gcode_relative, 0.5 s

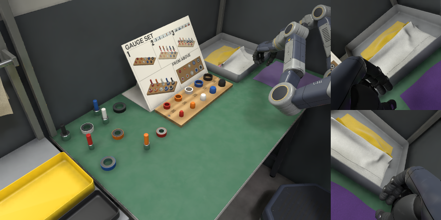R 530 -282 954, 3 0 -100, 100 -3 3, 15, tips 15 32 124, 21 62 125, 4 62 125, -13 63 121, -28 64 109. L 530 -96 954, 1 -13 -99, -98 21 -4, 16, tips 15 -31 124, 21 -62 125, 4 -62 125, -12 -63 122, -28 -65 110. Base. Camera 130 1034 1602, 51 -56 -65, -74 -67 0

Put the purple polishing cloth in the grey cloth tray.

T1 G91 G1 X0.3 Y-0.1 Z-0.3 A0.0 B0.0 C0.0 S15.8
T2 G91 G1 X0.3 Y0.0 Z-0.3 A0.0 B0.0 C0.0 S15.5
M100 (base) -64.1 0.6 0.0
